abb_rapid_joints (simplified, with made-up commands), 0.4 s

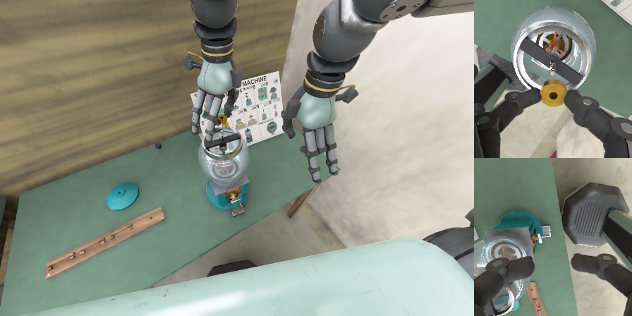R joints 147 44 -117 133 -74 38 -20, 379 -204 407, 1 0 -100, -97 -24 -1, 33, tips 0 -26 129, 23 98 133, 0 24 131, -23 100 132. L joints 135 1 -114 88 -69 46 -50, 492 -39 423, -1 1 -100, 70 -72 -1, 21, tips 0 20 144, 23 -79 145, 0 -18 146, -23 -79 145. Torso joints 726. Base. Camera 125 -14 726, 59 -10 -80, -17 -99 0
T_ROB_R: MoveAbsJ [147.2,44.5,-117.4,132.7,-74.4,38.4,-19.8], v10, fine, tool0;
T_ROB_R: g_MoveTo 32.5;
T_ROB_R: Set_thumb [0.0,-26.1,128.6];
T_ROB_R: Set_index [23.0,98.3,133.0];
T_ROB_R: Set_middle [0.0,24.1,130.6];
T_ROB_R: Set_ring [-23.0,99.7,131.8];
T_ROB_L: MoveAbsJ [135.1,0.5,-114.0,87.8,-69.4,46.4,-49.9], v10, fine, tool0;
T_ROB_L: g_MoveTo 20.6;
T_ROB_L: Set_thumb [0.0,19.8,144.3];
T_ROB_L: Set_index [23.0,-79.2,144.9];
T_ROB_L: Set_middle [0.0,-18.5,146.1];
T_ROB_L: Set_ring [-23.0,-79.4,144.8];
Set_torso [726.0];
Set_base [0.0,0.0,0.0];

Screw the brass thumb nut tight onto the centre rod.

T_ROB_R: MoveAbsJ [147.2,44.6,-117.4,132.7,-74.4,38.4,-19.8], v10, fine, tool0;
T_ROB_R: g_MoveTo 32.4;
T_ROB_R: Set_thumb [0.0,-25.8,128.5];
T_ROB_R: Set_index [23.0,102.5,128.9];
T_ROB_R: Set_middle [0.0,24.3,130.5];
T_ROB_R: Set_ring [-23.0,104.0,127.6];
T_ROB_L: MoveAbsJ [134.9,0.3,-113.3,88.1,-69.0,46.3,-49.8], v20, fine, tool0;
T_ROB_L: g_MoveTo 6.1;
T_ROB_L: Set_thumb [0.0,5.2,139.5];
T_ROB_L: Set_index [23.0,-78.9,145.1];
T_ROB_L: Set_middle [0.0,3.0,137.2];
T_ROB_L: Set_ring [-23.0,-79.2,144.9];
Set_base [0.2,0.1,0.0];
